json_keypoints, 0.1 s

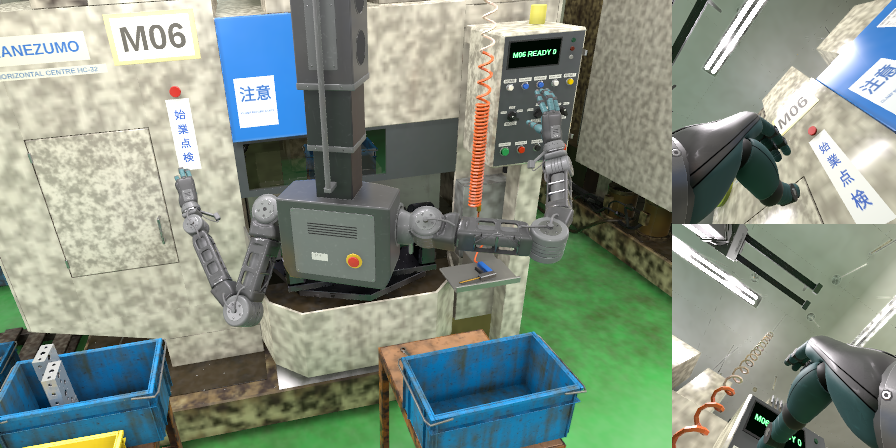R 510 -522 1583, 81 49 33, -29 -16 94, 96, tips 15 -12 123, 21 106 124, 4 106 125, -13 107 122. L 183 659 1370, 74 68 0, 1 -1 -100, 41, tips 15 -19 124, 24 -74 125, 6 -74 126, -10 -40 66. Base. Camera -1264 -431 2039, 84 30 -46, 31 -95 -5
{"right": {"points": [413.0, -580.7, 1543.0, 526.5, -512.7, 1527.9, 492.6, -530.7, 1637.4], "thumb": [14.9, -12.0, 123.1], "index": [21.1, 105.7, 124.2], "middle": [4.0, 106.3, 125.3], "ring": [-12.5, 106.7, 121.6]}, "left": {"points": [94.7, 577.5, 1370.2, 183.4, 658.4, 1340.1, 182.9, 658.8, 1400.6], "thumb": [15.0, -18.9, 124.2], "index": [24.2, -74.5, 125.5], "middle": [5.9, -74.4, 125.5], "ring": [-10.0, -40.4, 66.0]}, "base": [0.0, 0.0, 0.000]}

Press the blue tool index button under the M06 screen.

{"right": {"points": [412.3, -580.4, 1542.6, 525.9, -512.4, 1527.5, 492.1, -530.5, 1636.9], "index": [21.1, 105.6, 124.3], "ring": [-12.6, 106.7, 121.6]}, "left": {"points": [94.3, 577.9, 1370.2, 183.0, 658.8, 1339.8, 182.5, 659.2, 1401.1], "thumb": [15.1, -18.6, 124.3], "index": [24.2, -74.9, 125.5], "middle": [5.8, -74.6, 125.6], "ring": [-10.1, -40.4, 66.1]}, "base": [22.3, -41.7, 0.032]}
